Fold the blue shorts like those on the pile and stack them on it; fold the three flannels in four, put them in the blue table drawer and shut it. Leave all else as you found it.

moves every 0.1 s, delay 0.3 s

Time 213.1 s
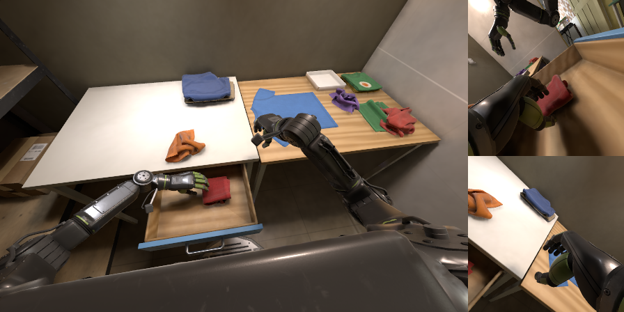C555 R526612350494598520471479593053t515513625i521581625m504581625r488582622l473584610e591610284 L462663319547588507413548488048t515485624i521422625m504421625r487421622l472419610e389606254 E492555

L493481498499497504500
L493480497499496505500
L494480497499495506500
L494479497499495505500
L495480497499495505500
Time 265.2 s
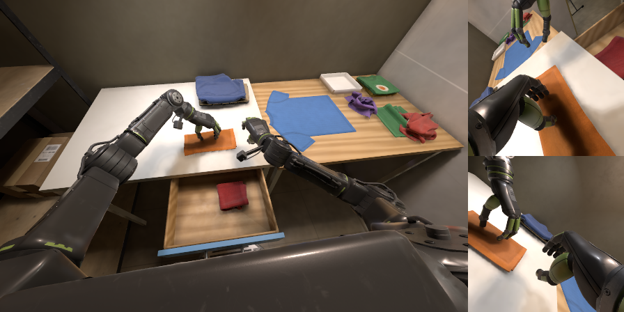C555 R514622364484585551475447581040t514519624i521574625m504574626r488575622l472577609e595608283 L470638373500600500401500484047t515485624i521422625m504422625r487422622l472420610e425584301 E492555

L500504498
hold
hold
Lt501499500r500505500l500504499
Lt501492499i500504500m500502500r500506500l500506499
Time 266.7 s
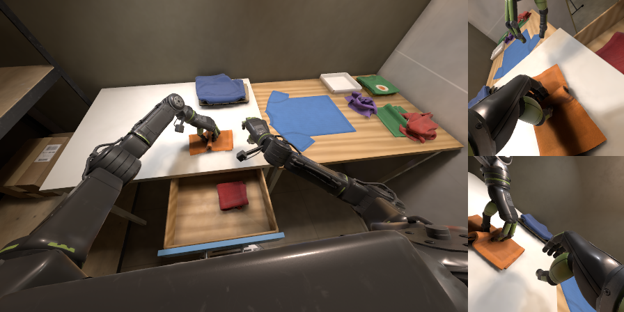C555 R514622364484585551475447581040t514519624i521574625m504574626r488575622l472577609e594608284 L470641373500600500401500484015t516463621i521435624m504432624r487434622l472432609e426585302 E492555

Lt500491498i500507499m500504500r500502500l500502500
Lt501485495i499510497m500506499
Lt502482493i499512496m500507498r500502500l500502500
Lt502483493i499512496m500506498r500503500l500503500
Li500513496
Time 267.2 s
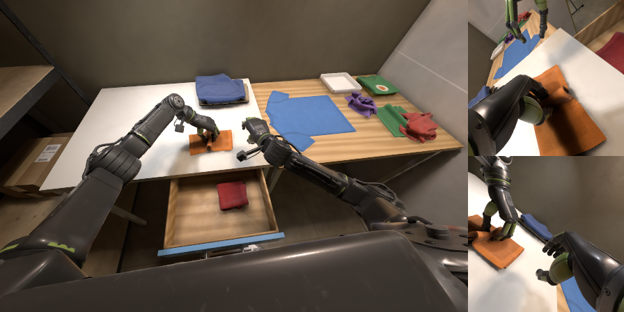C555 R514622364484585551475447581040t514519624i521574625m504574626r488575622l472577609e595608284 L470641373500600500401500484009t516461621i521438624m504436624r487437622l472435609e426585302 E492555

Lt502483493m501506499r500502500l500502500
Li500514496r500502500
Lt502482492m500506498r500502500l500502500
Lt502481492i499515495m500507498r500503500l500502500
Li499515495l500502500
Li499516495
L499501498t502480491m500507498r500502499l500502500
hold
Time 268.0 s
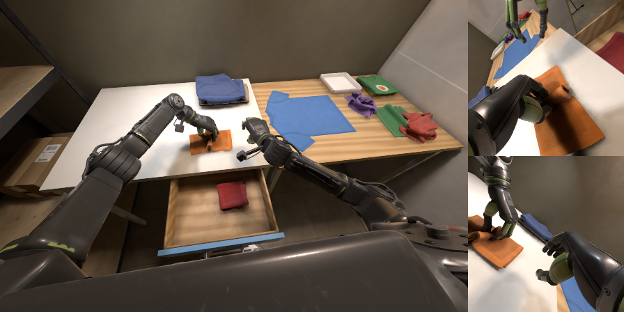C555 R514622364484585551475447581040t514519624i521574625m504574626r488575622l472577609e595608284 L470641373500600500401500484005t516459622i521438625m504440624r487442622l472441609e426585302 E492555

Lt502479490i499517494m501508497r500502499
Lt502478490m501508497r500502500l501501500
hold
Lr500502500
Ll500501500
Li499517494m500508497
hold
L499501498t502477490
L499497498
L499493498i499518493r500502500
L499489499m500509496l500501500
L500486499t502477489e495492502
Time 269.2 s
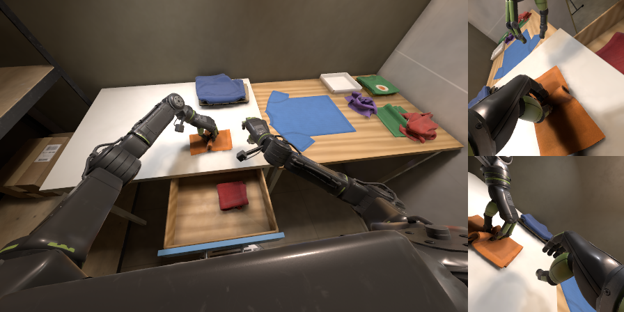C555 R514622364484585551475447581040t514519624i521574625m504574626r488575622l472577609e595608284 L470641373500600500401500484004t516459622i521439626m504441625r487445622l473444609e426585302 E492555

L500484498
L499483499
L500482499i500519493
L500481499
L499481499
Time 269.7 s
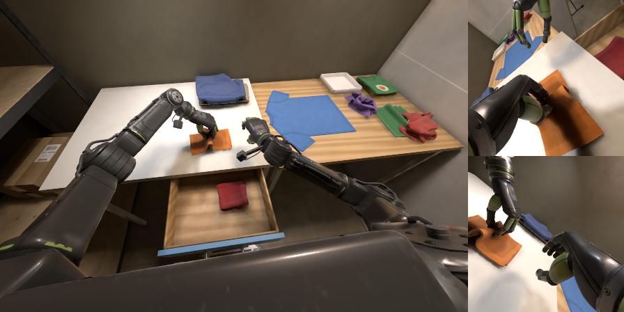C555 R514622364484585551475447581040t514519624i521574625m504574626r488575622l472577609e595608283 L470635373500600500401500484004t516459623i520439626m503441625r487447622l473445609e423583302 E492555

L499480498t502476489
L499478497
L499476496l500501500
L497475493r500501500
L495473489i498519493
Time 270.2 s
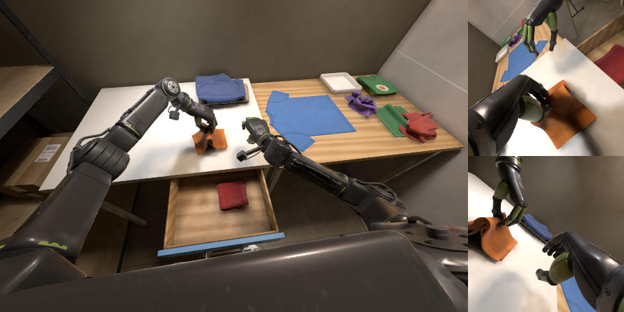C555 R514622364484585551475447581040t514519624i521574625m504574626r488575622l472577609e595608283 L470625373500600500401500484004t517459623i522440626m503441625r487447622l473445609e420578302 E492555

L493475485
L492479483m501509496
L493486481t502475488
L493492480
L492496478500501500500m501509496
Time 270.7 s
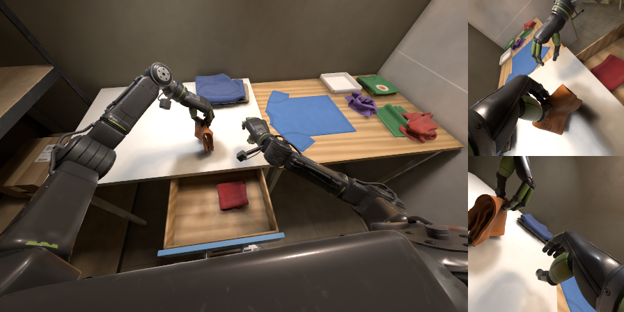C555 R514622364484585551475447581040t514519624i521574625m504574626r488575622l472577609e595608283 L468612369500600500401500484004t516459623i521440626m503441625r487447622l473446609e414576301 E492555

L492497475e480502487
L491497473r501501499
L491498471500501500500
L491499468
L490498467499501500500
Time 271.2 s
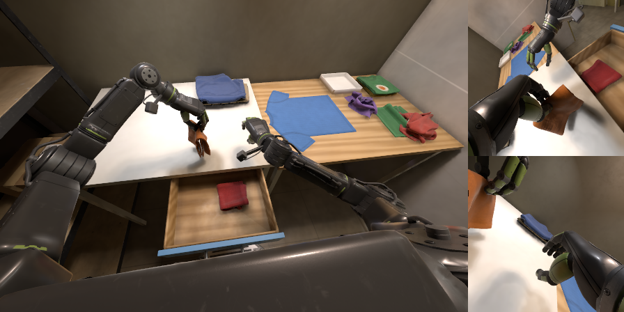C555 R514622364484585551475447581040t514519624i521574625m504574626r488575622l472577609e595608283 L464608357500600500401500485003t516459623i521440626m504442625r487447622l473446609e403578295 E492555

L490498467
L490498468500501500500
L491499470500501500500
L491500471
L491501472499501501500
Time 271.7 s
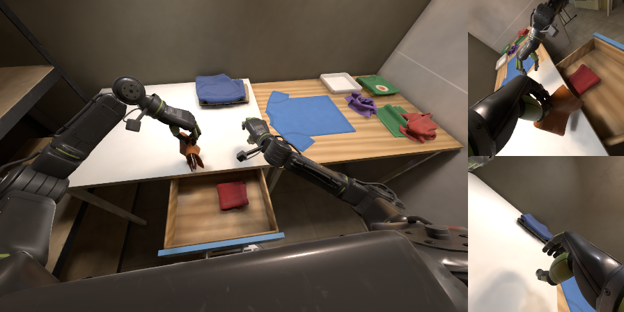C555 R514622364484585551475447581040t514519624i521574625m504574626r488575622l472577609e595608283 L459608341500600500401500486003t516459623i521440626m504442625r488448621l473446609e391581284 E492555

L492503472
L492508472499500502500
L491513472500500503500
L492516474500500503500
L493517477499500502500
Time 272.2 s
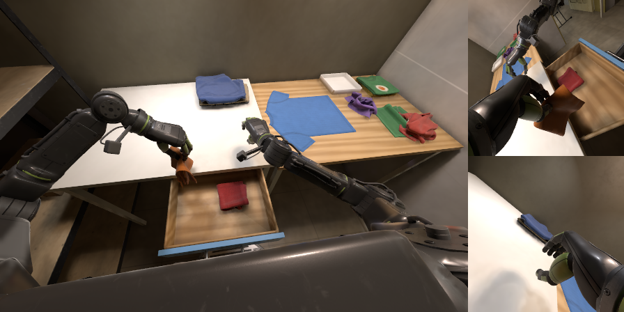C555 R514622364484585551475447581040t514519624i521574625m504574626r488575622l472577609e595608284 L454609325499600500401499488003t517459623i521440626m504442625r488448621l473446609e382581272 E492555

L494518482499500502500
L496518487500500502500
L497517492500500502500e497500493
L499516495499500503500
L499516497499500503500
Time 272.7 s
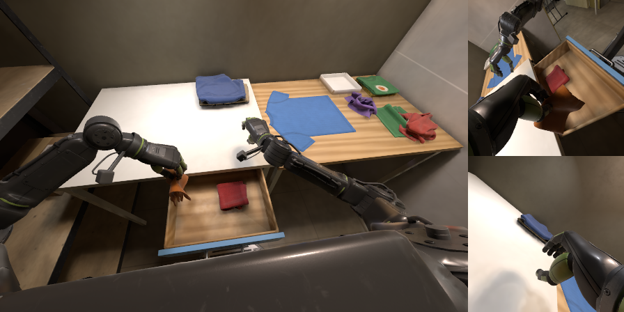C555 R514622364484585551475447581040t514519624i521574625m504574626r488575622l472577609e595608284 L449619312494600499401494487003t516459623i521440626m504442625r488448621l473446609e376582260 E492555

L499517498500500503500
L499517498500500503500
L500516498500500503500
L500516498500500503500
L500516499500500502500
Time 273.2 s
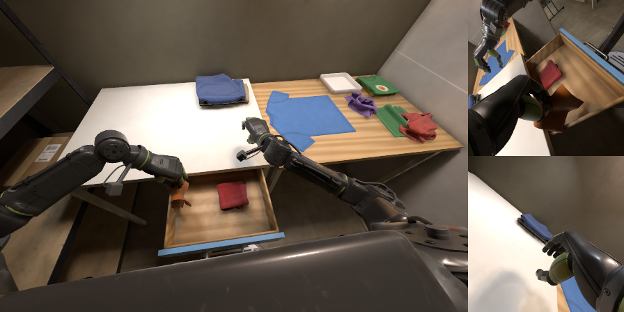C555 R514622364484585551475447581040t514519624i521574625m504574626r488575622l472577609e595608284 L448628310489599498401489488003t516460623i521440626m504442625r488448621l473446609e376583259 E492555

L500514499500500502500
L500513499500500502500
L500512499500500502500
L501509499
L501504499
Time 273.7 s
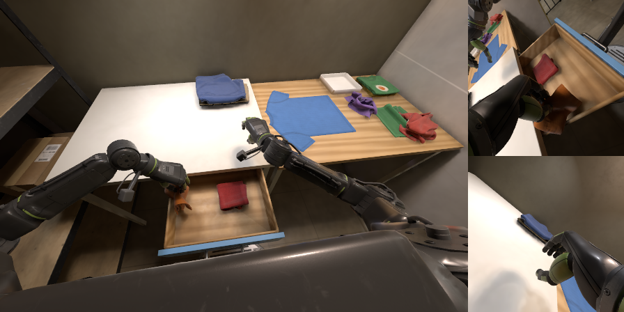C555 R514622364484585551475447581040t514519624i521574625m504574626r488575622l472577609e595608284 L447638309484599498402484488003t516460623i521440626m504442625r488448621l473446609e378587259 E492555

hold
L500499499500500501500
hold
hold
hold
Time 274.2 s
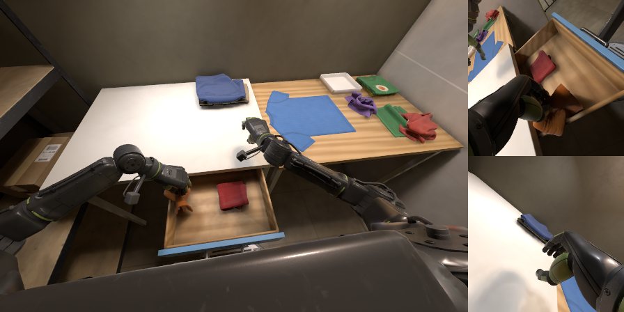C555 R514622364484585551475447581040t514519624i521574625m504574626r488575622l472577609e595608284 L447641309483599498402483488003t516460623i521440626m504442625r488448621l473446609e378588259 E492555

hold
hold
hold
hold
hold
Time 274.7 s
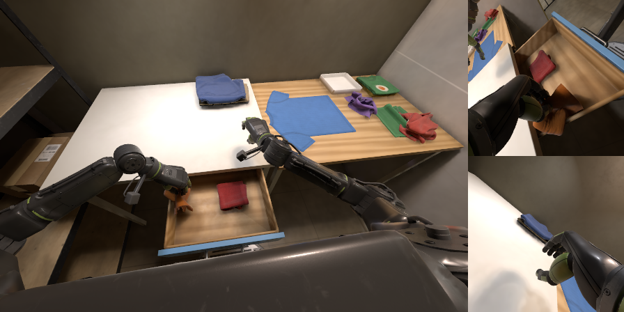C555 R514622364484585551475447581040t514519624i521574625m504574626r488575622l472577609e595608284 L447641309482598498402482488003t516460623i521440626m504442625r488448621l473446609e378588259 E492555

hold
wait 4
L503499500
L505499500500500499500
L508498500
L509497500501500499500
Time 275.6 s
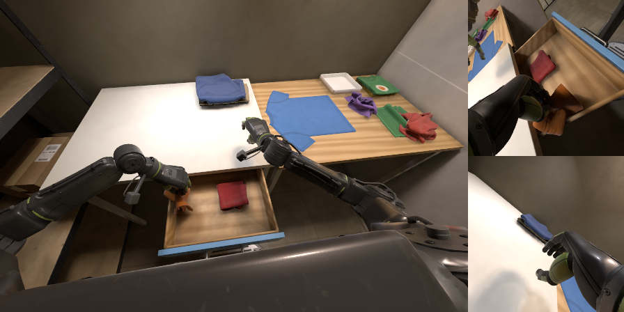C555 R514622364484585551475447581040t514519624i521574625m504574626r488575622l472577609e595608284 L447641309482598498402482488003t516460623i521440626m504442625r488448621l473446609e378588259 E492555

L510497500501500498500
L512497501500500498500
L512497501500500498500
L511497501501500498500
L511498501501500498500
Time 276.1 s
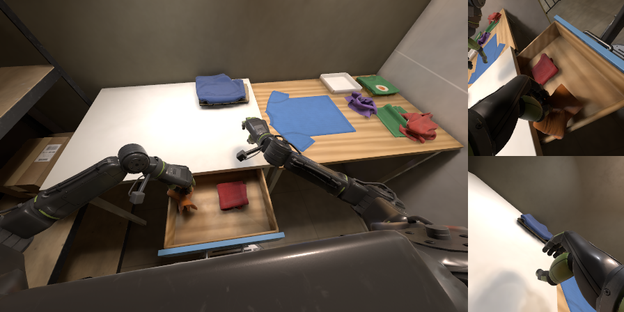C555 R514622364485585551475447581040t514519624i521574625m504574626r488575622l472577609e595608284 L453641310486599498402486488003t516460623i521440626m504442625r488448621l473446609e380590261 E492555

L510498500
L508498500500500499500m501509496
L506498500
L503498500500500499500
hold
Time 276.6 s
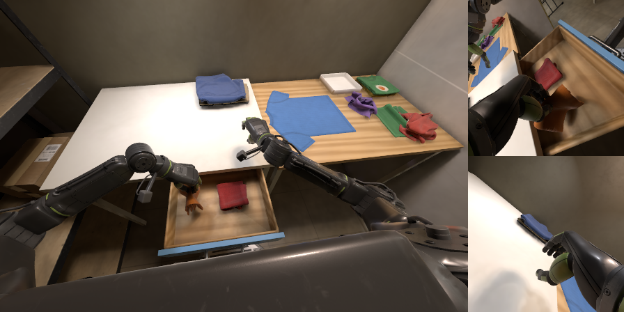C555 R514622364484585551475447581040t514519624i521574625m504574626r488575622l472577609e595608284 L458640311489599499401489488003t516460623i521440626m504442625r488448621l473446609e383592263 E492555

L500499499
hold
hold
hold
hold
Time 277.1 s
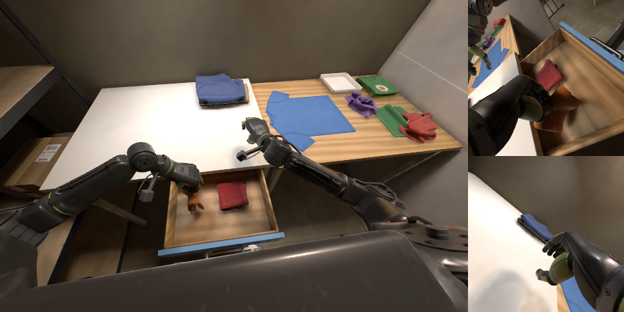C555 R514622364484585551475447581040t514519624i521574625m504574626r488575622l472577609e595608284 L459640311490599499401489488003t517460623i521440626m504442625r488448621l473446609e383592264 E492555

hold
hold
hold
hold
hold
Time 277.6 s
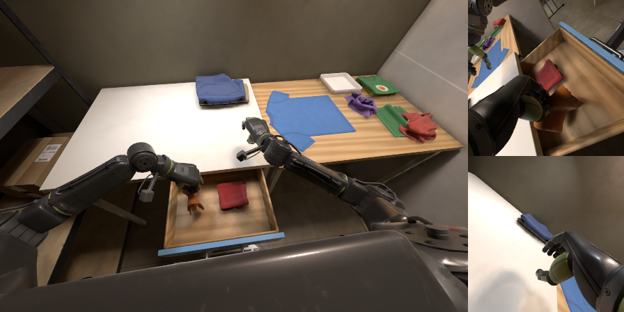C555 R514622364484585551475447581040t514519624i521574625m504574626r488575622l472577609e595608284 L459640311490599499401490488003t517460623i521440626m504442625r488448621l473446609e383592264 E492555

hold
hold
hold
hold
hold
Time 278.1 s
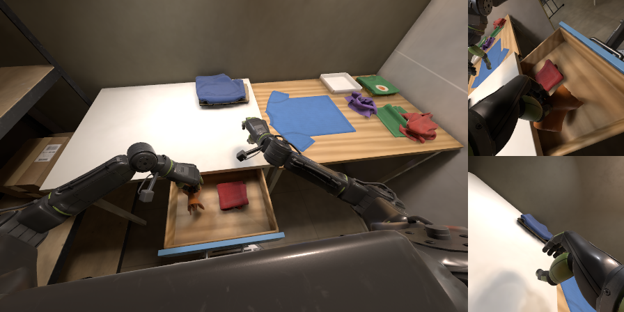C555 R514622364484585551475447581040t514519624i521574625m504574626r488575622l472577609e595608284 L459640311490599499401489488003t517460623i521440626m504442625r488448621l473446609e383592264 E492555

hold
hold
hold
hold
hold
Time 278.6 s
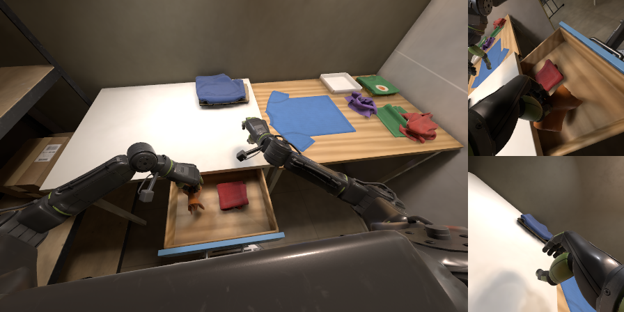C555 R514622364484585551475447581040t514519624i521574625m504574626r488575622l472577609e595608284 L459640311490599499401489488003t517460623i521440626m504442625r488448621l473446609e383592264 E492555

hold
hold
hold
hold
hold
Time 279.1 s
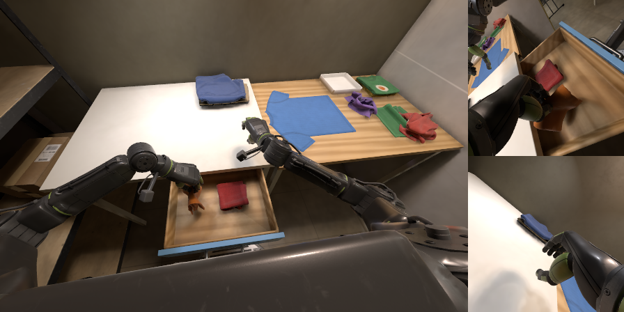C555 R514622364484585551475447581040t514519624i521574625m504574626r488575622l472577609e595608284 L459640311490599499401489488003t517460623i521440626m504442625r488448621l473446609e383592264 E492555

hold
hold
hold
hold
hold
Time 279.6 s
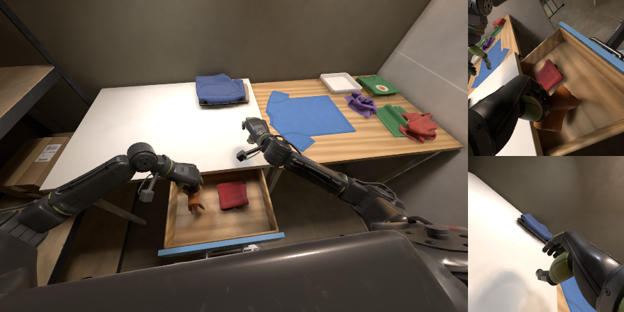C555 R514622364484585551475447581040t514519624i521574625m504574626r488575622l472577609e595608284 L459640311490599499401489488003t517460623i521440626m504442625r488448621l473446609e383592264 E492555

hold
L499495499
L497491498
L496489498
L495488498
L493486498
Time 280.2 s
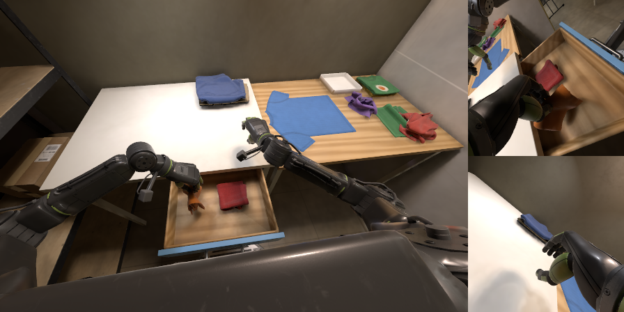C555 R514622364484585551475447581040t514519624i521574625m504574626r488575622l472577609e595608284 L459638310490599499401490488003t517460623i521440626m504442625r488448621l473446609e382591263 E492555

L492485498
L491485498
L489485497
L488486497
L487488497
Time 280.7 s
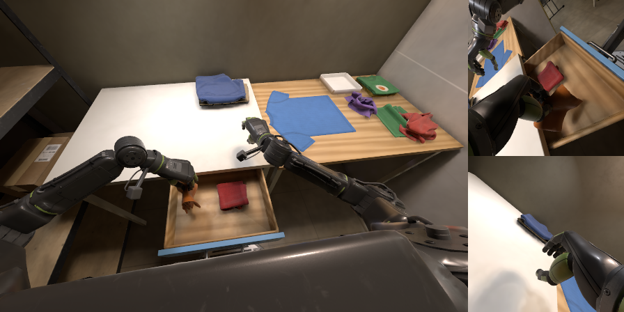C555 R514622364484585551475447581040t514519624i521574625m504574626r488575622l472577609e595608284 L455632310490599499401490488003t517460623i521440626m504442625r488448621l473446609e380588262 E492555

L484489497
L482490496
L480492496
L478493496
L477494495
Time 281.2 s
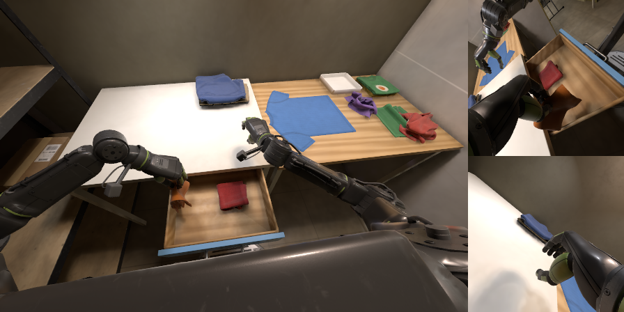C555 R514622364484585551475447581040t514519624i521574625m504574626r488575622l472577609e595608284 L446625309490599499401490488003t517460623i521440626m504442625r488448621l473446609e375582257 E492555

L477494495
L478496496
L479499497500500501500
L479504497500500502500
L480508496499500502500
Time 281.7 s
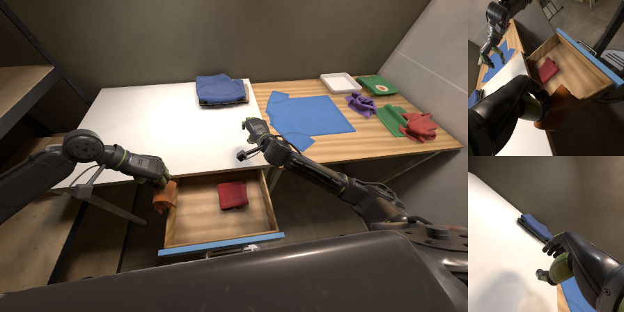C555 R514622364484585551475447581040t514519624i521574625m504574626r488575622l472577609e595608284 L434622307490599499401490487003t517460623i521440626m504442625r488448621l473446609e370575248 E492555

L485510496499500502500
L491511498500500502500
L497512499500500503500
L503511500500500504500
L507510500500500504500
